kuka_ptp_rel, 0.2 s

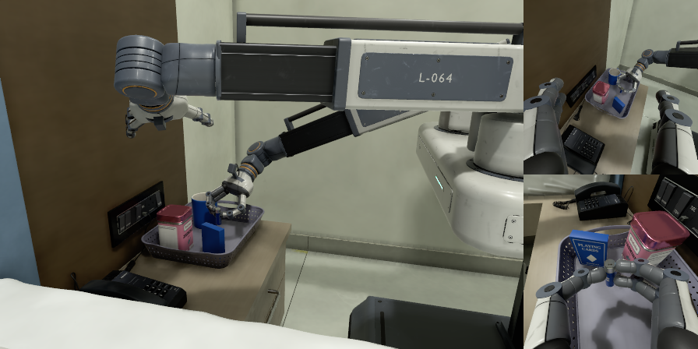R joints 14 65 190 62 -73 -27, 658 -107 94, 28 80 -53, 96 -26 13, 9, tips 0 -14 130, 12 13 129, -12 11 131. L joints 19 92 127 63 -89 6, 648 140 386, 32 -84 -45, -92 -38 6, 126, tips 0 75 145, 12 -74 147, -12 -74 147. Torso joints 370. Camera 280 801 507, 25 -92 -29, -96 -27 0

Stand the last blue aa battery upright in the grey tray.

R: PTP_REL {A1 2.01, A2 -3.55, A3 27.0, A4 5.53, A5 -1.97, A6 -0.34}
R: GRIP(0.0)
